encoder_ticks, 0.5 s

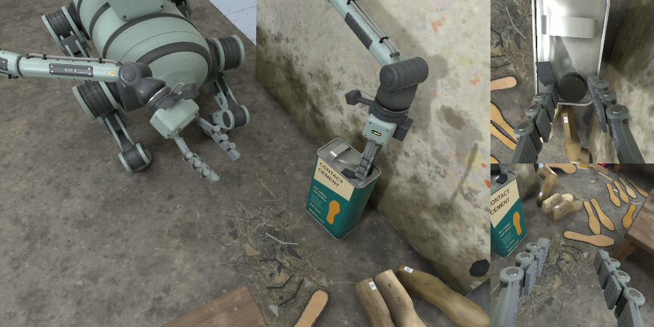R joints 13 29 -54 106 -8 -43 45, 552 -17 324, 75 35 -56, 42 -91 0, 60. L joints 50 18 -38 41 39 -82 -148, 680 280 274, 0 0 -100, -41 91 0, 40. Torso joints 26. Camera 992 -207 915, -55 31 -78, 50 87 -1
2200,2382,1434,3251,1954,1557,2564,60,2622,2257,1621,2509,2497,1115,368,40,26

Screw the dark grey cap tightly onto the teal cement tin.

2200,2382,1434,3251,1954,1557,2564,60,2621,2266,1623,2535,2500,1097,371,52,26
